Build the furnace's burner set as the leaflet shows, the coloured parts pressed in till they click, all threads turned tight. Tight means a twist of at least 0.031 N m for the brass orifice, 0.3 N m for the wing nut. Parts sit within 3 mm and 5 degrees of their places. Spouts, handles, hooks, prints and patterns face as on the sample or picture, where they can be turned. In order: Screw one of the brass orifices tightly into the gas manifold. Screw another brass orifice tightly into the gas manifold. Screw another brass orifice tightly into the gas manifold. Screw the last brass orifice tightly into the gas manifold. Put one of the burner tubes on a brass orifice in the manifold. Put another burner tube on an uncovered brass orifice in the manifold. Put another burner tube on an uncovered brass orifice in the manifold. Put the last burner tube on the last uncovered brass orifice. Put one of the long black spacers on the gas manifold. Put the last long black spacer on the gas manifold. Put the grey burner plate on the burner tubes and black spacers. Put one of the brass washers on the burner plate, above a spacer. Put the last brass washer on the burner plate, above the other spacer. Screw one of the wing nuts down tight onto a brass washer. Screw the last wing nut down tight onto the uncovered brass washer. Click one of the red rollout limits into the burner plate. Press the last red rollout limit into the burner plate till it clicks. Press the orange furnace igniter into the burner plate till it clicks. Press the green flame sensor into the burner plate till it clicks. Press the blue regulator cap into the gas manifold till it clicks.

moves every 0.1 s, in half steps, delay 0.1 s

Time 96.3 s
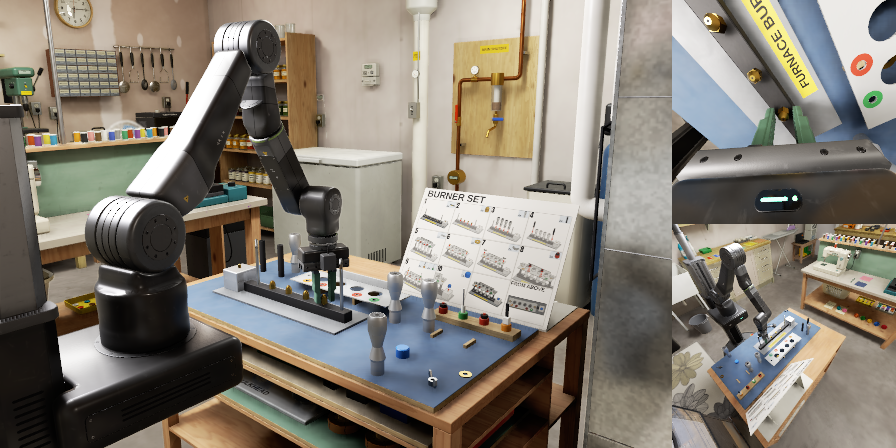C513 R490619560500600500594500535023e457477535

hold
R500494497
R502484491
R505478488
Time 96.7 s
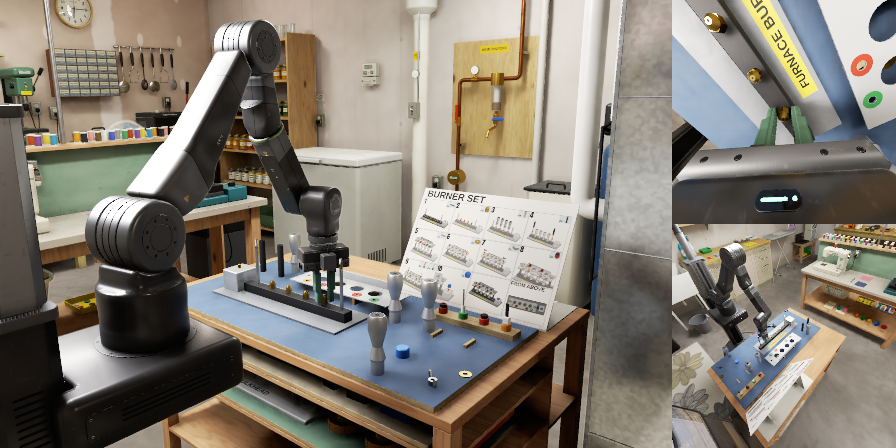C513 R490618560500600500594500535020e457477535

R508486494
R506496505
R497500519
R491500526
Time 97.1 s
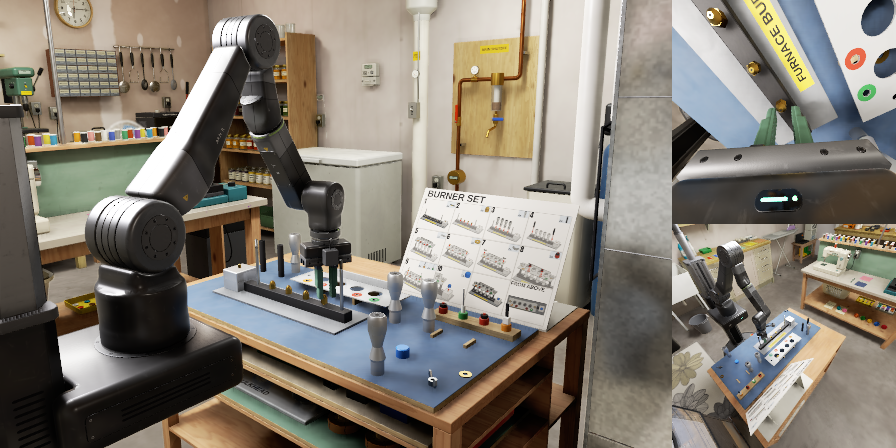C513 R492615559499600500594501535020e457475533

R487502521
R486500507
R490500487
R498498475
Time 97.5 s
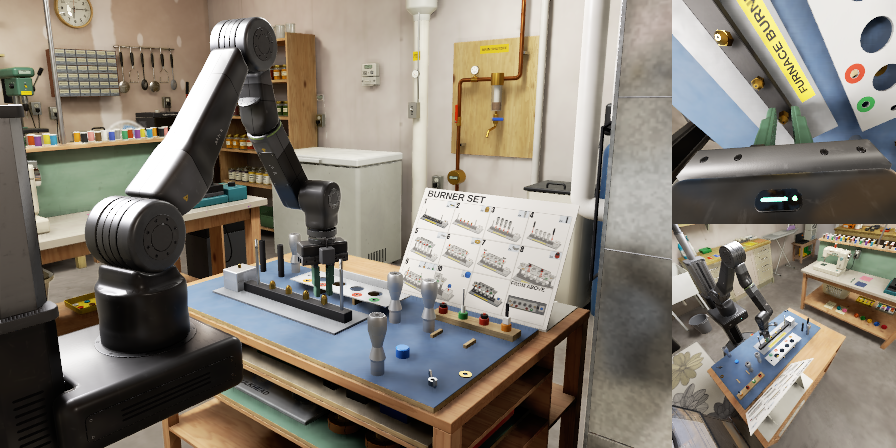C513 R489616563500600500594501535020e455476535

R508498470
R514498472
R513498485
R511500502
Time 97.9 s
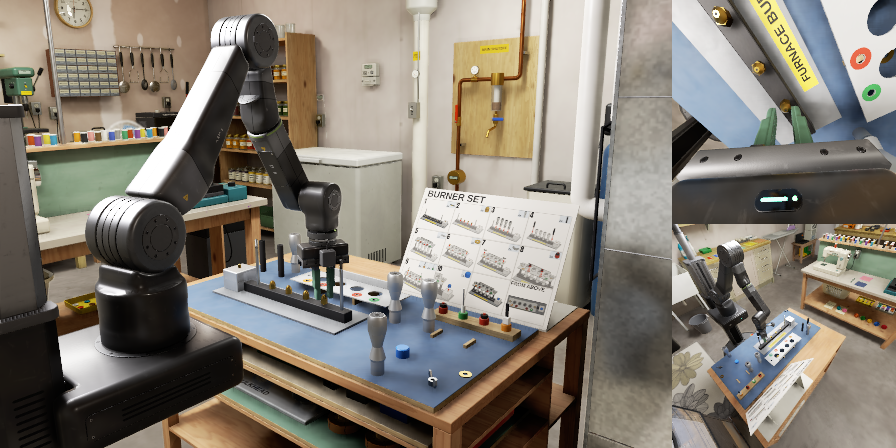C513 R491616557500600500594500535020e457474532

R503502518
R495500527
R490500531
R487500521
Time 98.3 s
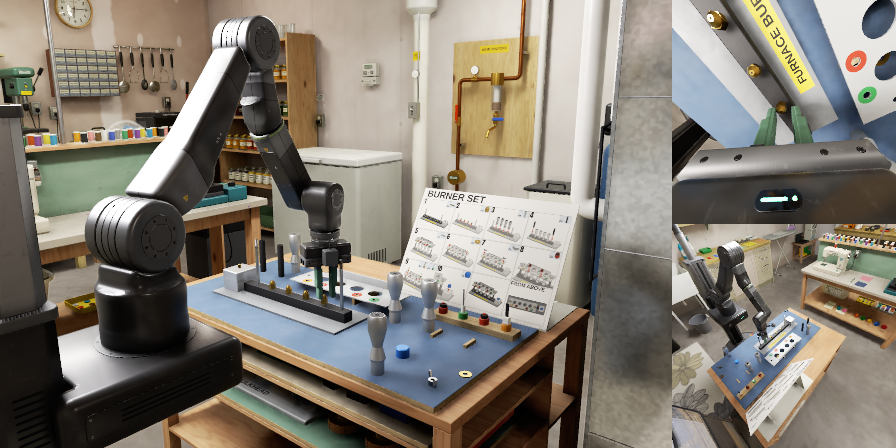C513 R491616560499600500594501535020e456476534

R488500505
R490498487
R498498475
R508498470
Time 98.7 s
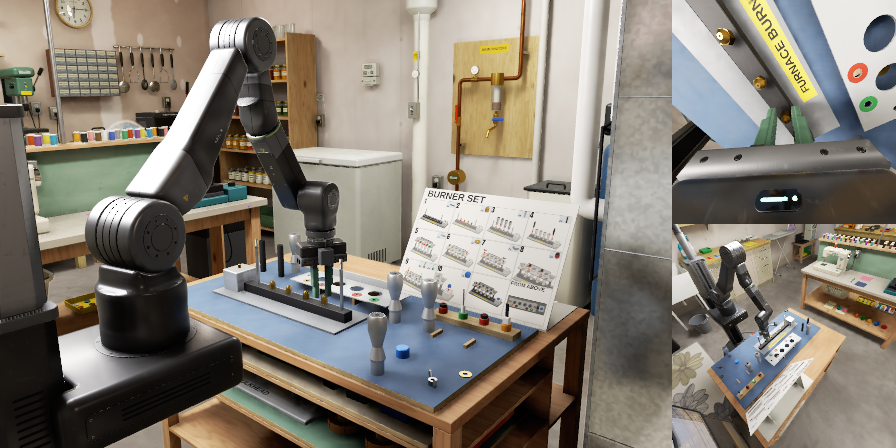C513 R489616561500600500594500535020e455475534

R512500474
R514500483
R511500502
R504500517
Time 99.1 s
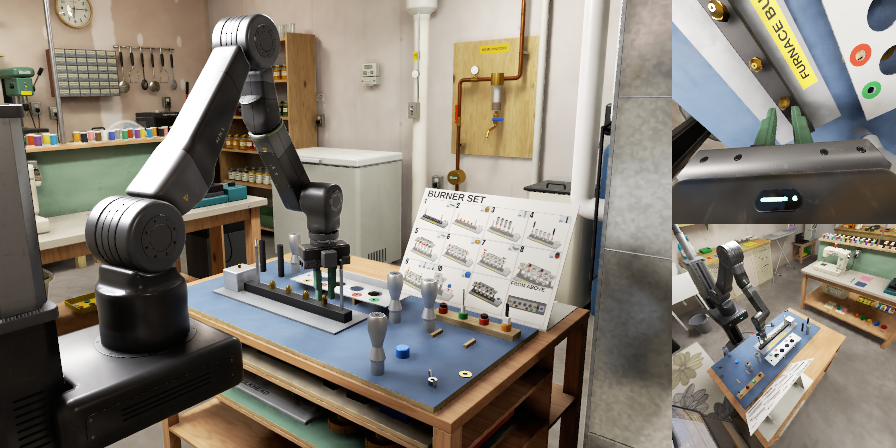C513 R492616557500600500594500535020e457475533

R495498527
R490498531
R487498521
R488498505
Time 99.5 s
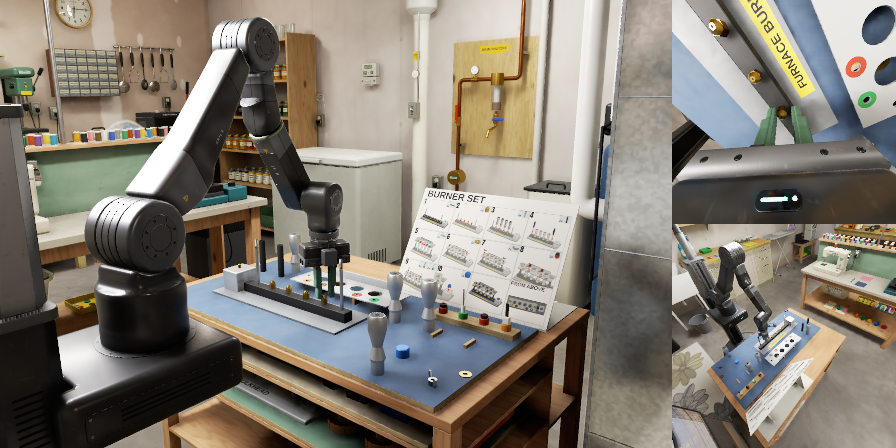C513 R490616562499600500594501535020e455476535

R490498487
R498498475
R508500470
R512500474
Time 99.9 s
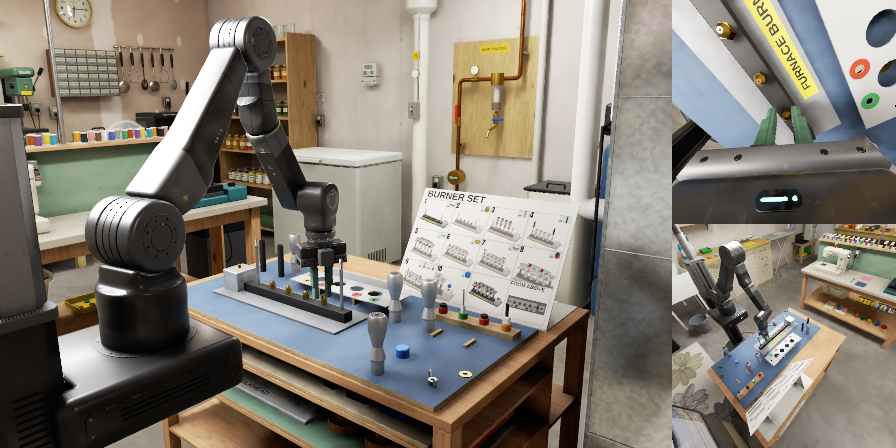C513 R489616559500600500594500535020e456475533

R515500486
R511500502
R503500518
R495498527
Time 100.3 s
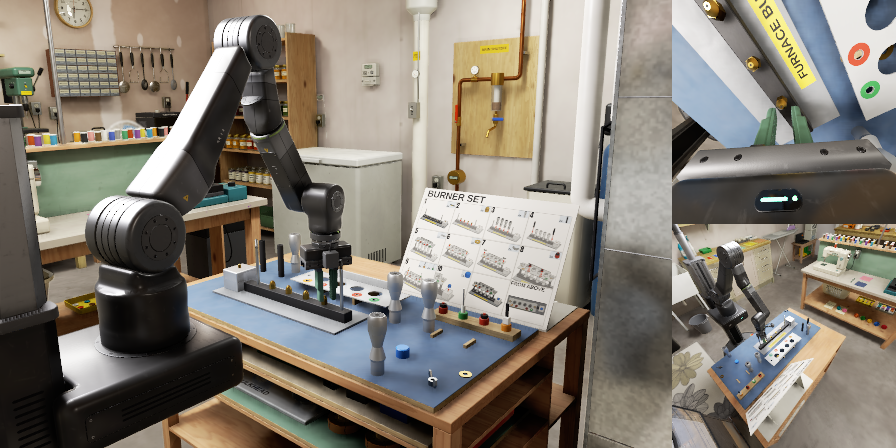C513 R492616557500600500594500535020e457475533

R489498528
R487498521
R488498505
R489498488
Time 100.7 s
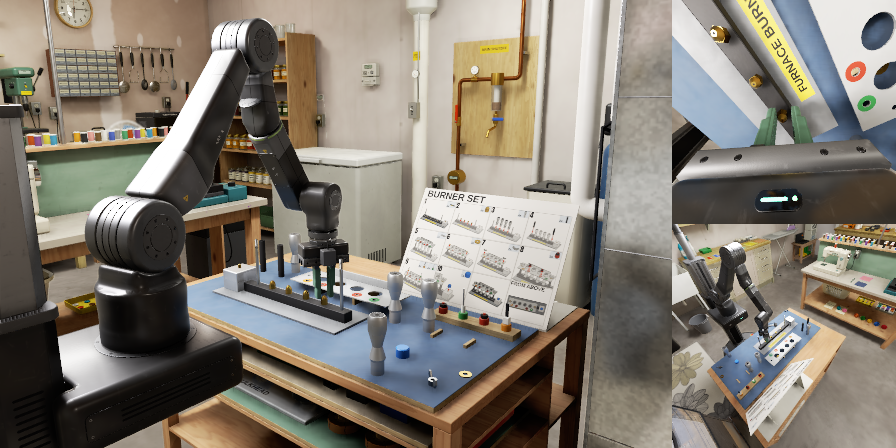C513 R490616563500600500594500535020e455476535

R498498475
R506500471
R510500482
R508498494
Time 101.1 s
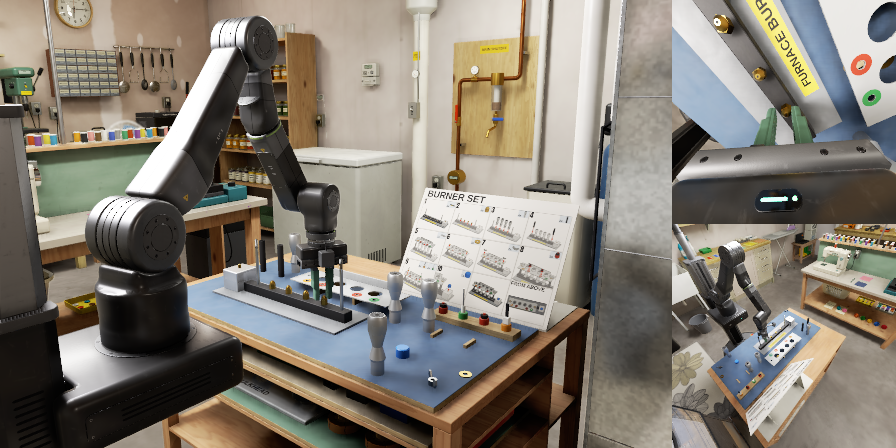C513 R490616559500600500594500535020e456475534

R506498500
hold
hold
R498498499
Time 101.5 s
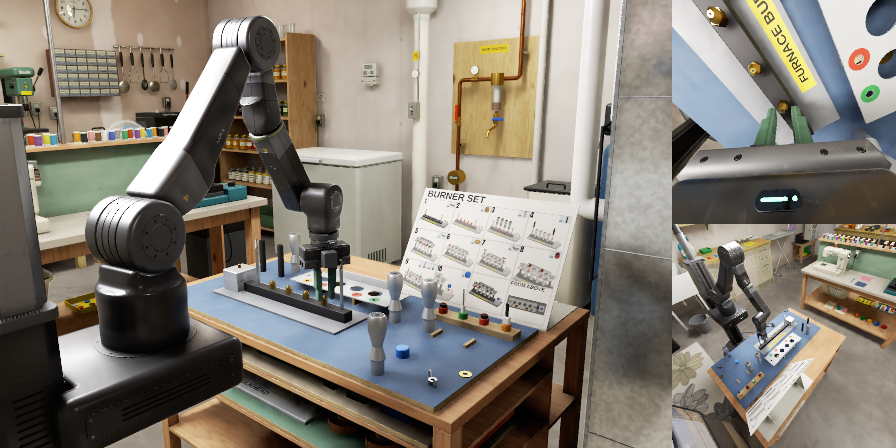C513 R491616558500600500594500535020e457475533

R498496499
R504496501
R508498507
R500500516
R491500526
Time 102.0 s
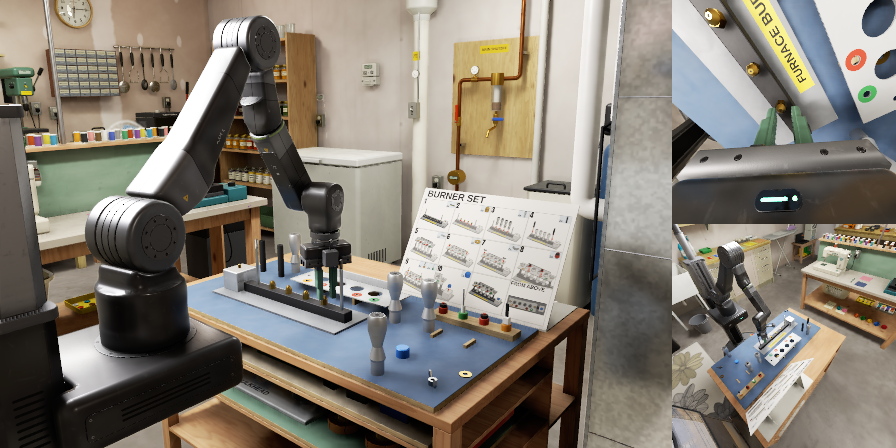C513 R492616559499600500594501535020e457476534

R486500522
R485500508
R488500490
R497498476
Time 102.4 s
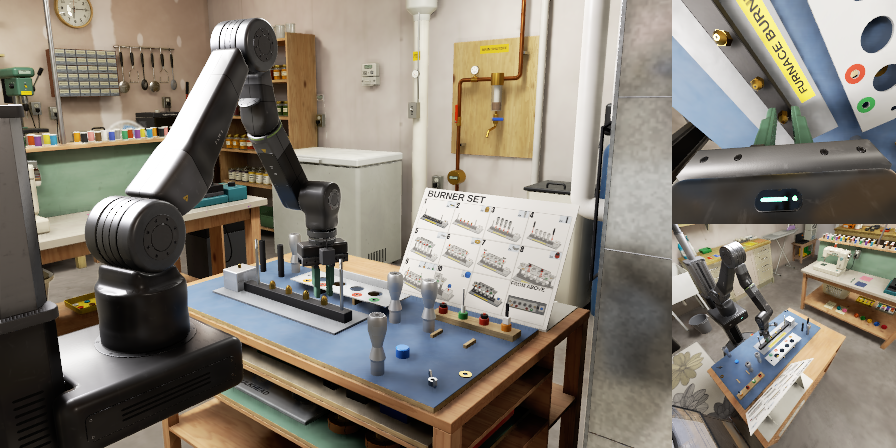C513 R489616563500600500594500535020e455476535

R508498470
R512500471
R514502483
R514500499
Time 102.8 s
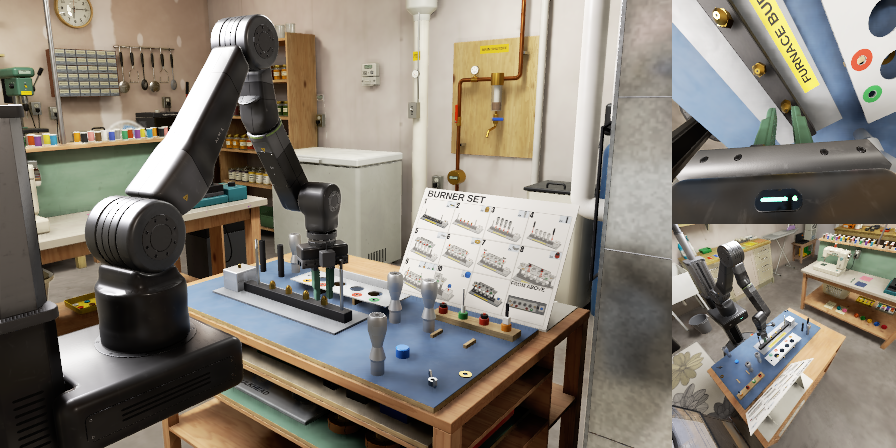C513 R490616558500600500594500535020e456475533

R505500515
R496498526
R490498533
R485500529
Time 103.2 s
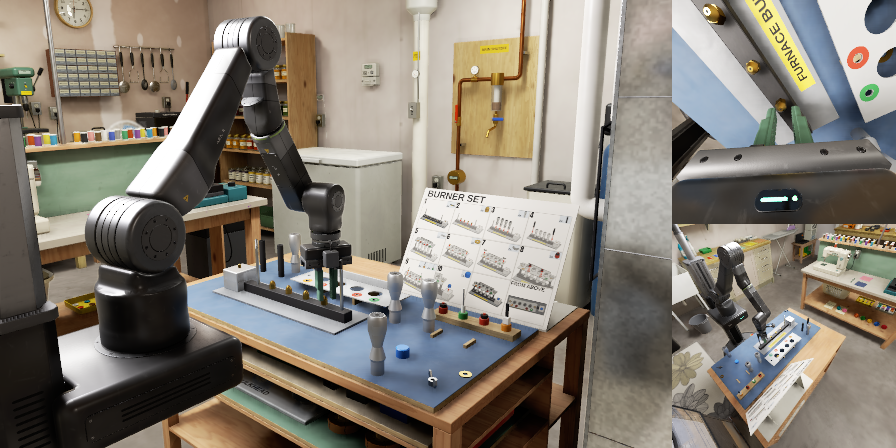C513 R491616559499600499594501535020e457476534

R487500512
R488498492
R497498476
R505498470
